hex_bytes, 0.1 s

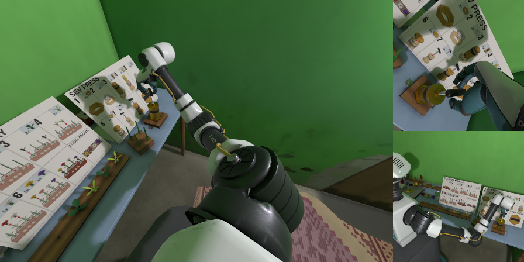R -204 420 612, 7 97 23, -99 4 13, 30, tips 15 24 124, 24 69 125, 6 69 125, -10 40 66, -21 39 59. Base. Head -56 47. Camera 624, 5 75 66, 100 -7 0

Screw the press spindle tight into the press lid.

7F580C7F78338C1A4BB0C800800800800800800800800800800800800800800800800800800800800
